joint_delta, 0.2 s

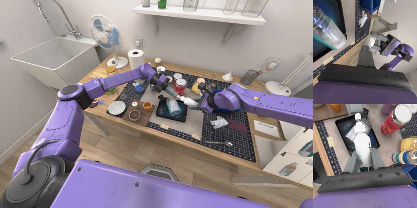R joints 133 51 44 123 87 38 -21, 498 -114 149, 38 45 -81, 91 -31 26, 38. L joints 83 35 91 80 128 73 -11, 528 -8 172, -25 -87 -42, -12 -41 91, 0. Torso joints 665. Base. Head 12 53. Camera 122 15 609, 59 12 -80, 20 -98 0

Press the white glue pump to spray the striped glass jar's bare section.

R487487510479512498490488 L504498500467498534474500 B500500500
